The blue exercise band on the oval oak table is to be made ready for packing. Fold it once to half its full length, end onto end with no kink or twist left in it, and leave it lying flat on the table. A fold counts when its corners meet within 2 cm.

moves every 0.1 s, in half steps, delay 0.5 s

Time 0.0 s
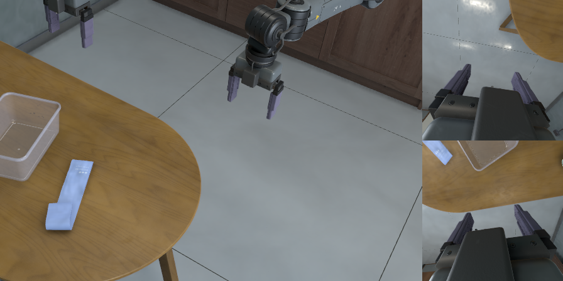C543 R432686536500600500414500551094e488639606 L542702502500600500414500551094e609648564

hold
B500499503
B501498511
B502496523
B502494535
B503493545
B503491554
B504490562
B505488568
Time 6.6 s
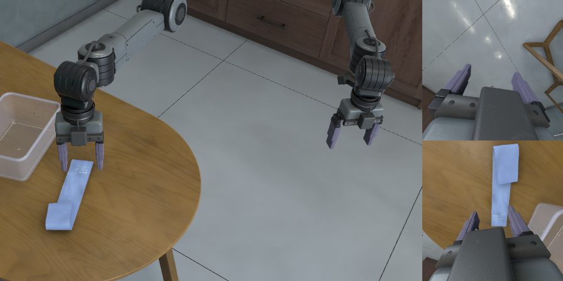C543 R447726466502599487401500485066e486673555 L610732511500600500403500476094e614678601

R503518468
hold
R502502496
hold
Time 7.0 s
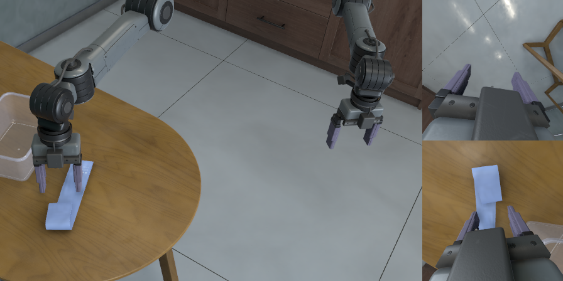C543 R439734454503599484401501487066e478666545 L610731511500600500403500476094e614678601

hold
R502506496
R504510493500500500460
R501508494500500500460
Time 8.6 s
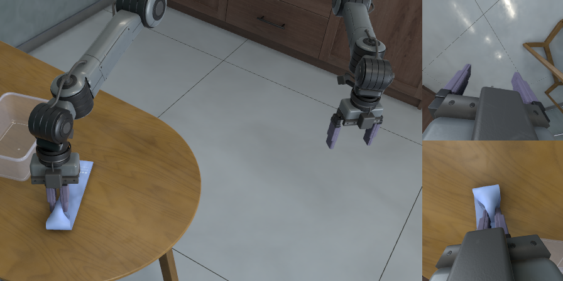C543 R440739447502599483401500488015e474658535 L610732511500600500403500476094e614678602

R503480517500502500493
R505472534500506500493
R510470555500508500493
R513480576500512500495
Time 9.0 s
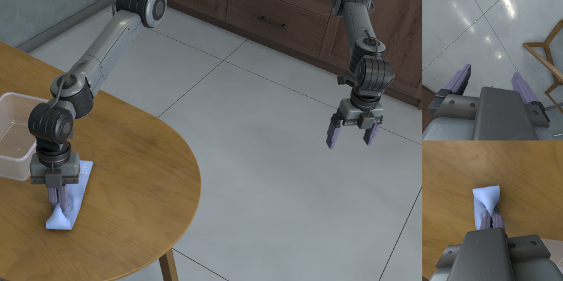C543 R440739447502599483401500488014e474659535 L610732511500600500403500476094e614678602

R515494590500516500500
R515508590500514500500
R513514581500512500500
R509514558
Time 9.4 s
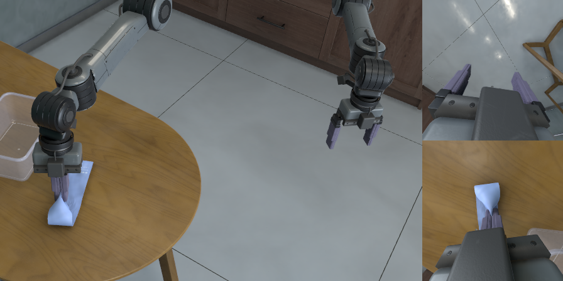C543 R440734452502599483400500491004e477663541 L610732511500600500403500476094e614678601

R506512537500504500500
hold
R501502503
hold
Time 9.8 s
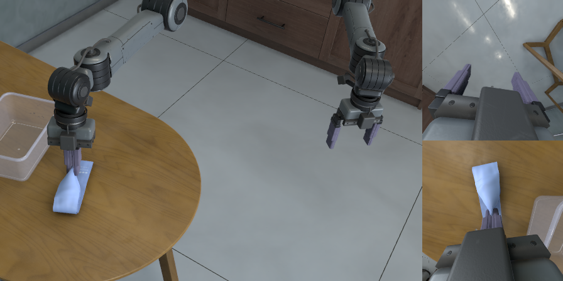C543 R444733471500598482400500501004e486674558 L610732511500600500403500476094e614678601

hold
R499506506
R499512511
R501514512
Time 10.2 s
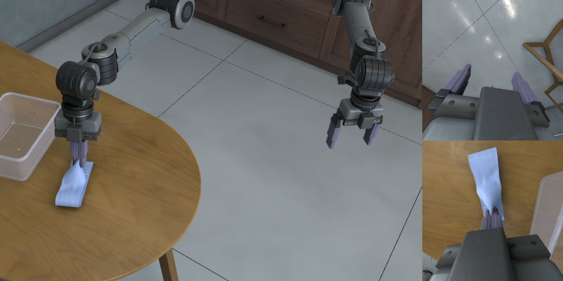C543 R445735478499598482400500503004e490676566 L610732511500600500403500476094e614678601

R502512510500500500540
R501510507500500500540
R501506503500502500540
R500502500500502500540
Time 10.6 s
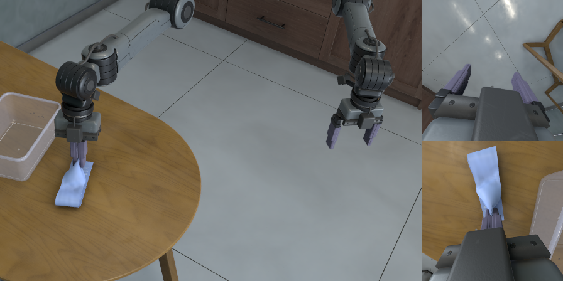C543 R445736479499598482400500503004e490676566 L610732511500600500403500476094e614678602

R500500500502500501540
R500500500502500501540
R500498500500500500538
R499488502
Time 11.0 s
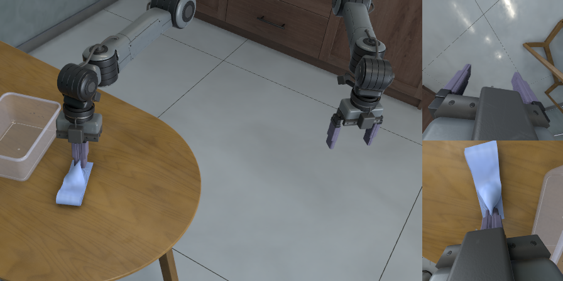C543 R445739481500598482400500503004e491677568 L610732511500600500403500476094e614678602

R500474504500500500522
R500456513497500501500
R502440523493500501515
R503434535487500500500
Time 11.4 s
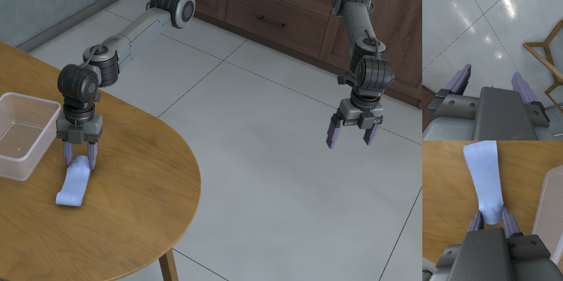C543 R445739481499599483400500503045e491677568 L610732511500600500403500476094e614678602

R503438539482500500506
R501454534485500499500
R501472521491500500500
R500488509
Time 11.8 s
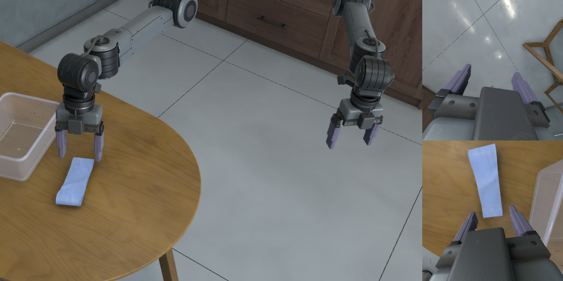C543 R445731483499598481400500503081e492677570 L610732511500600500403500476094e614678602

hold
hold
hold
hold
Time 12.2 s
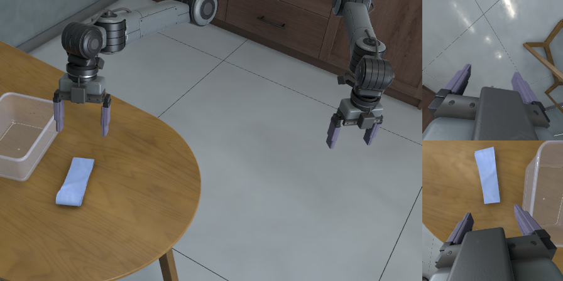C543 R445719490499595470400500503094e504677574 L610732511500600500403500476094e614678601

hold
hold
hold
hold
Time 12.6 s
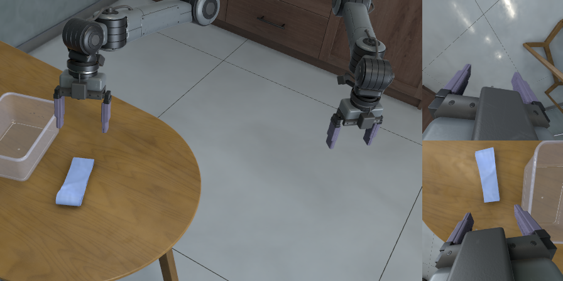C543 R445719491499595470400500503094e506677574 L610732511500600500403500476094e614678601

hold
hold
hold
hold
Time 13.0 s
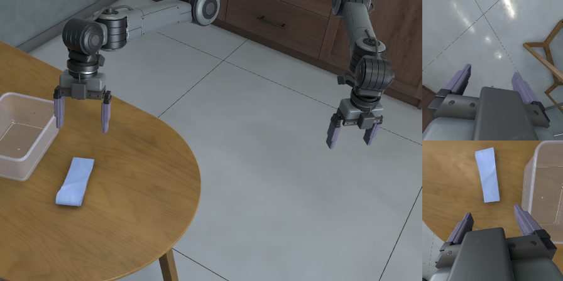C543 R445719491499595470400500503094e506677574 L610732511500600500403500476094e614678602

hold
hold
hold
hold
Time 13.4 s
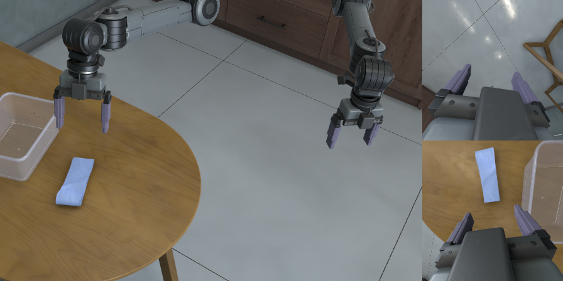C543 R445719491499595470400500503094e506677574 L610732511500600500403500476094e614678602

done
